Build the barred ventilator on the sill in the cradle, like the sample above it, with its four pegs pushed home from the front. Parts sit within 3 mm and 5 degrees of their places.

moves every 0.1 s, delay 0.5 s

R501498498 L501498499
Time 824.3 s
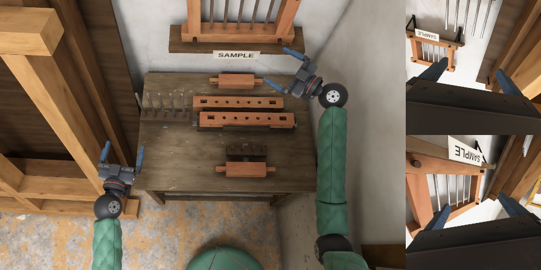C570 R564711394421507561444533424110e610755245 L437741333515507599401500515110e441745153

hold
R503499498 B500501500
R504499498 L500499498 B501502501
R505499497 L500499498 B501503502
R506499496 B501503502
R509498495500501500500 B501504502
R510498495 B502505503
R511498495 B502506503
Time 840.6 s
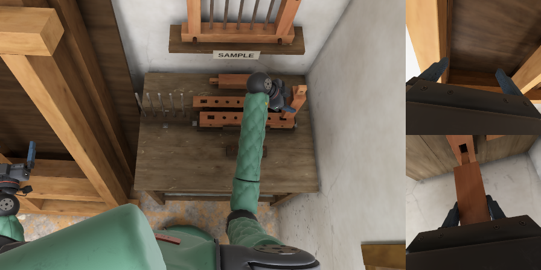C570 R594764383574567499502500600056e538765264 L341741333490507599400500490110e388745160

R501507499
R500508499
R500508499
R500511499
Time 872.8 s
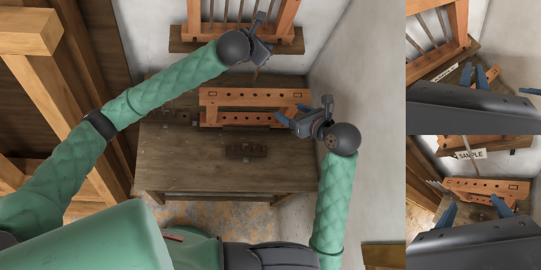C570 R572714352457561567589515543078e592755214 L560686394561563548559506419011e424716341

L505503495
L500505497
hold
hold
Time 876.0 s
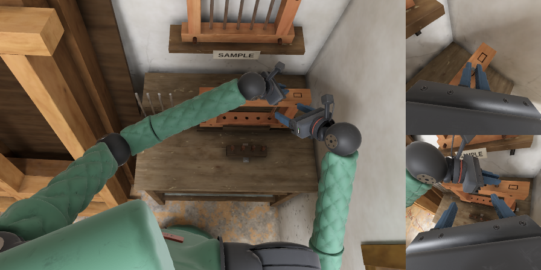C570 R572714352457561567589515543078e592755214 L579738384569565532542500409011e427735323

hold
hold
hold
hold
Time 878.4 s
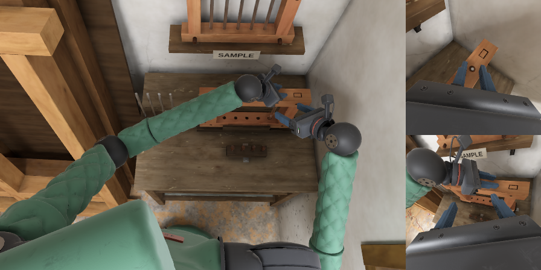C570 R572714352457561567589515543078e592755214 L575736382569565532543499410028e423736322

L446497498498491497500
L446499498498490498500
L445500499498489499500
L445502499498488499500
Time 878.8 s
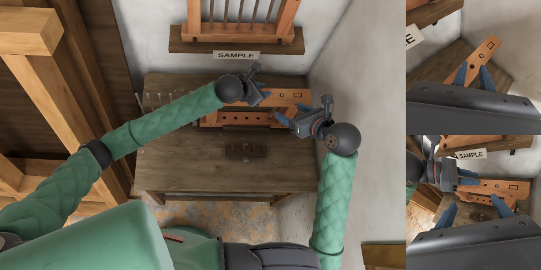C570 R572714352457561567589515543078e592755214 L555732381567564537551495414028e407740318

L445504499498487500500
L445506500499486501500
L444509501499484502500
L444511503500482502500e476506474
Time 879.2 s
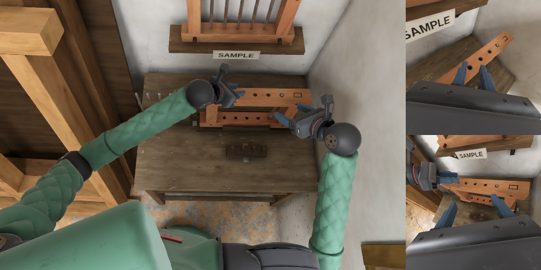C570 R572714352457561567589515543078e592755214 L531732381563563544563491423028e390744308

L444514504501480503500
L444517505501479504500
L446521506502478505500
L451522507503478505500
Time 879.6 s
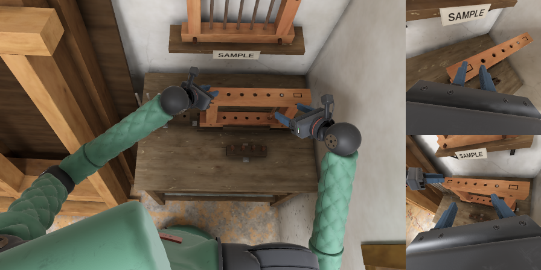C570 R572714352457561567589515543078e592755214 L507735382552565555578490438028e377748296

L462523508503482504500e499507482
L475521509502488503500e501504490
L488518510501494502500e504502496
L497516508e505501500
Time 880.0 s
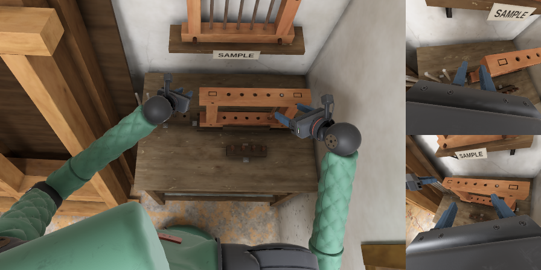C570 R572714352457561567589515543078e592755214 L483743385530566569593495465028e369752283

L500512505e504501502
L500507503e503501502
Le503500503
L499500500
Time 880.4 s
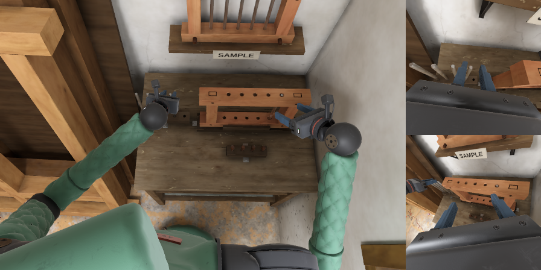C570 R572714352457561567589515543078e592755214 L472753390513565575599500483028e368754276

L499499499
hold
hold
hold
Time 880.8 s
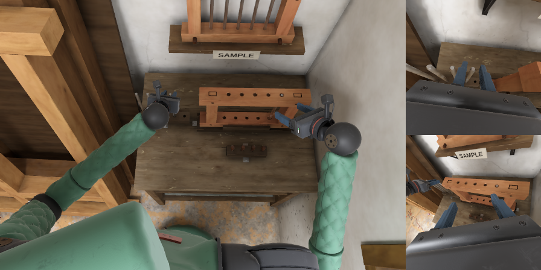C570 R572714352457561567589515543078e592755214 L472756391512565575599500483028e369754276

L499499499
hold
L499499499
hold
hold
L499499499500500500472
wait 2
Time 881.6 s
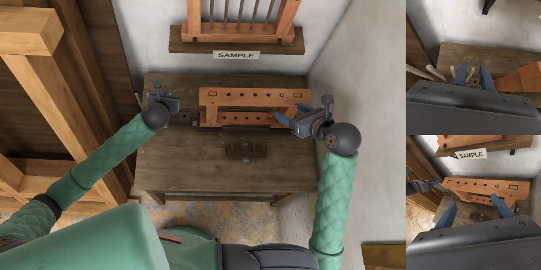C570 R572714352457561567589515543078e592755214 L472757391513565575599500483028e369754276

hold
hold
hold
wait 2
L499491499
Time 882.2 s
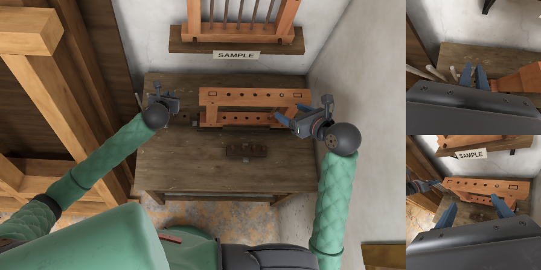C570 R572714352457561567589515543078e592755214 L472757391513565575599500483011e369754276

L499482499
L500473499
L501467499e504495516
L508462501502502501500e507493523
L517461503503504502500e513493528
L527461505503507503500e519492534
L534460506503509505500e522489538
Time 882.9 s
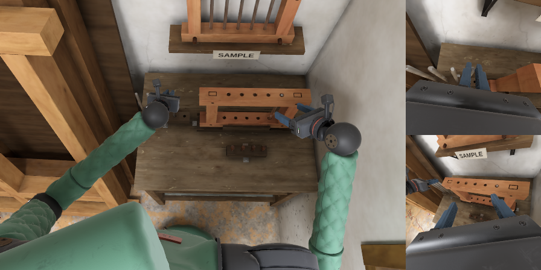C570 R572714352457561567589515543078e592755214 L472750391512565575599500483011e370754278

L539459506503510505500e526486540
L540460505503511504500e526485540
L541461504503512504500e527484539
L540462503502512503500e528482537
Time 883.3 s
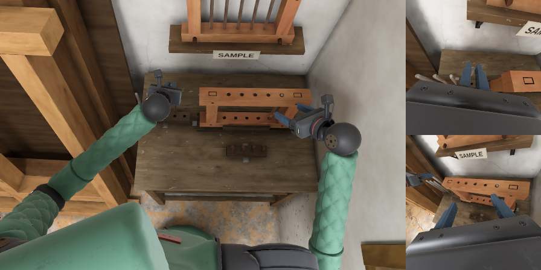C570 R572714352457561567589515543078e592755214 L478737392514564576598503479011e374751290

L540462501501512503500e528480536
L542462500501512502500e531479535
L543462499500512501500
L542464497499512501500
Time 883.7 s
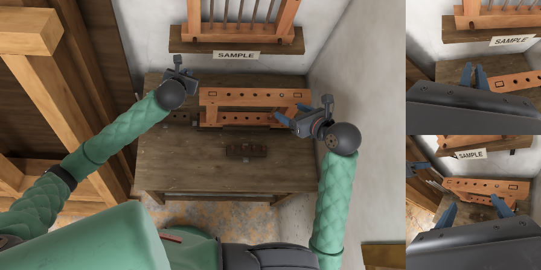C570 R572714352457561567589515543078e592755214 L496720395521562576593512464011e386745307

L545464495499513500500
L545468493499512499500
L546469490498512498500
L548472488497512498500
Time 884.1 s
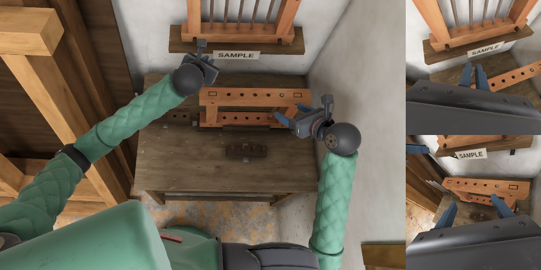C570 R572714352457561567589515543078e592755214 L514704396532562572584516449011e399736321

L548475487496511497500
L549478485495510496500
L543484486496508496500
L536490487496507496500
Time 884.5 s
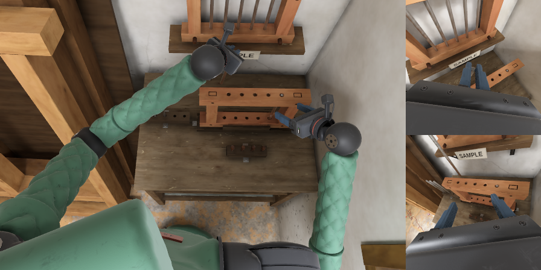C570 R572714352457561567589515543078e592755214 L535690394545564563573514433011e415728330

L525496490497505497500
L514501493499503498500
L505505496
L500505498500500499500
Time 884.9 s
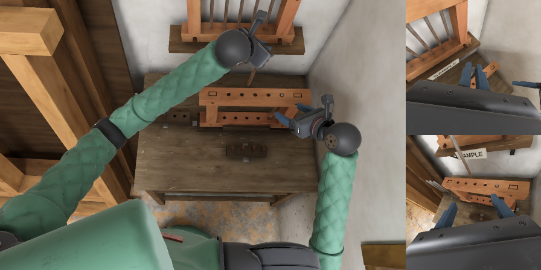C570 R572714352457561567589515543078e591755214 L556681388557566550562506422011e432722334

L499503498
L499500498
hold
hold
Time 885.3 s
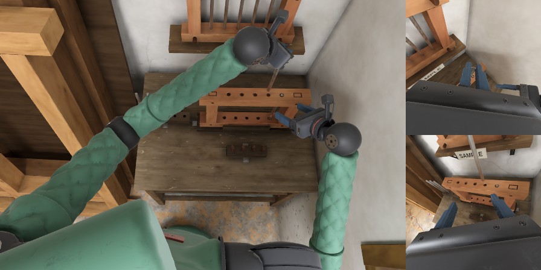C570 R572714352457561567589515543078e591755214 L567681385562565543557500418011e437723333

hold
hold
hold
L497497498
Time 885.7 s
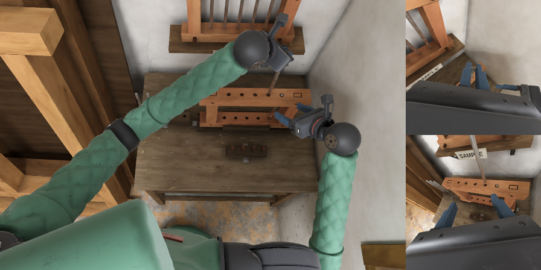C570 R572714352457561567589515543078e591755214 L567682385562565543557500418011e437723332

hold
hold
L499498499
hold
L499500499
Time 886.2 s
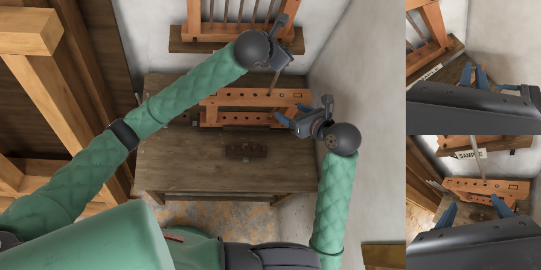C570 R572714352457561567589515543078e591755214 L567682385562565543557500418011e437723332

L499505498499500500500
L499508498
L499508498
L498509499
L498512499
L499520498
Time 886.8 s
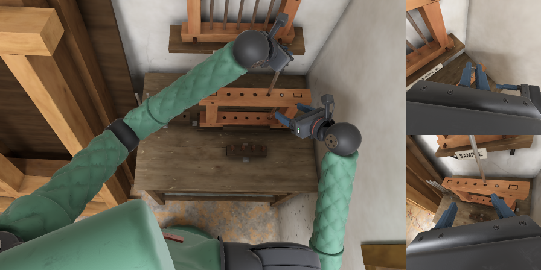C570 R572714352457561567589515543078e591755214 L567683385562565543557500418011e437724331

L499528498
L498535498e490512490
L498541498
L498544499
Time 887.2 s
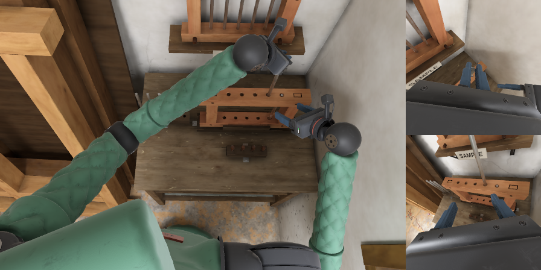C570 R572714352457561567589515543078e591755214 L567688385562566543557499418011e435726329

L499543499500501500500
L499544498
L498544498
L498540498
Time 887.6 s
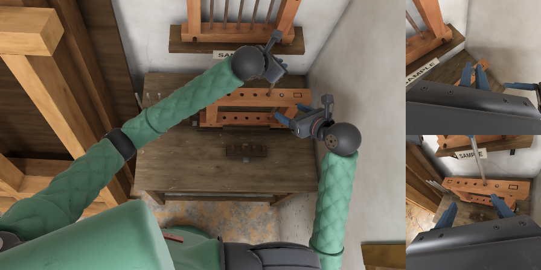C570 R572714352457561567589515543078e592755214 L567702384562565543557499418011e430733324

L499535498
L499526499
L498519499
L498513499
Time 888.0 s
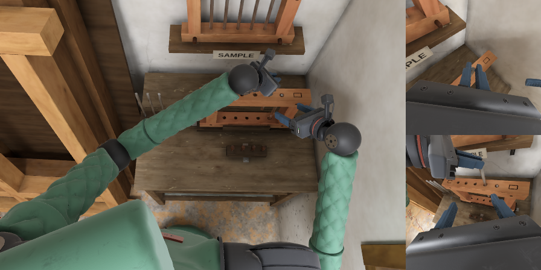C570 R572714352457561567589515543078e592755214 L567725384563565543557499418011e426740316

L499509498
L499506498
hold
hold
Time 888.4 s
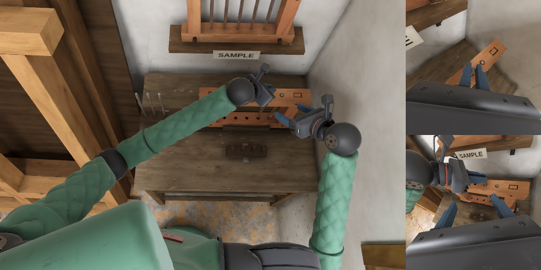C570 R572714352457561567589515543078e592755214 L567738384563565542557499418011e424744312

hold
L498498499500500500517
hold
hold
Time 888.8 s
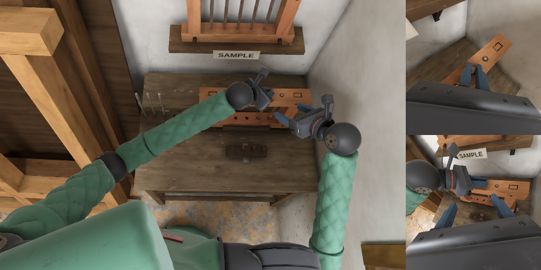C570 R572714352457561567589515543078e592755214 L567742384563565542557499418011e423744310

hold
hold
hold
hold
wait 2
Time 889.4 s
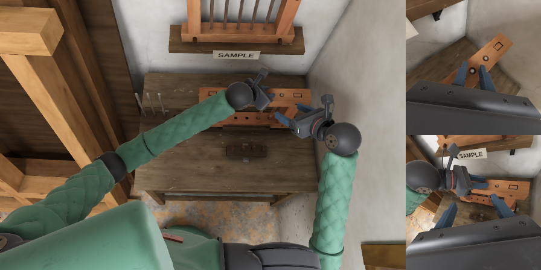C570 R572714352457561567589515543078e592755214 L567742384563565542557499418028e423744311

L495491496
L490484493
L483482493500498500500
L476483494500497499500
L464488496499495499500
L453492499499492499500
L447494500499490498500
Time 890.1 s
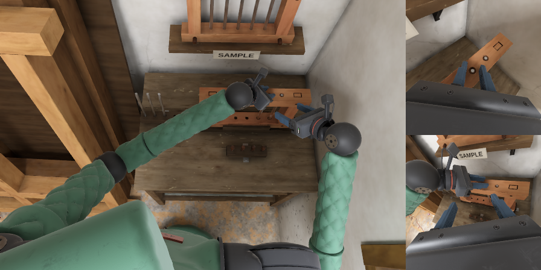C570 R572714352457561567589515543078e592755214 L566740384562566542557499418028e422744311

L445496501498490498500e467507485
L445498502498489499500e467506486
L444500502499488500500
L443502502499487500500
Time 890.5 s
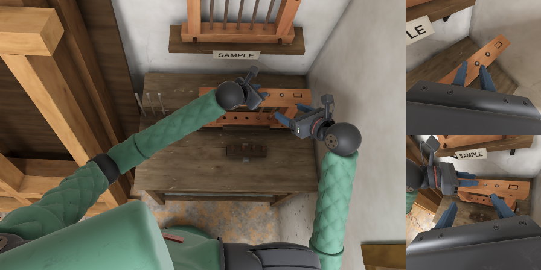C570 R572714352457561567589515543078e592755214 L553734382560566546562498421028e412747307

L444504502499486500500
L445506502500486501500
L445507502500486501500
L444510501500486501500
